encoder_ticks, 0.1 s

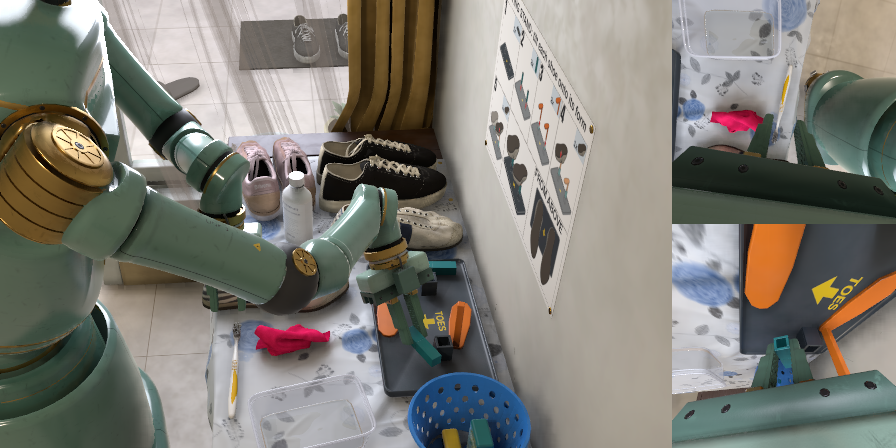R joints 69 4 -74 56 60 -119 -13, 612 -145 53, 17 -54 -82, 96 29 1, 17. L joints 50 5 -73 114 80 -124 27, 332 -83 141, -6 -26 -96, -97 23 0, 30. Torso joints 121. Base. Camera 241 -994 1028, 21 74 -63, 96 -28 0
2835,2092,1206,2690,2736,696,1902,17,2615,2105,1217,3347,2962,632,2354,30,121,0,0,2048

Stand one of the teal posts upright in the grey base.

2826,2130,1245,2794,2749,617,2015,0,2615,2104,1217,3346,2962,633,2354,30,121,0,0,2048
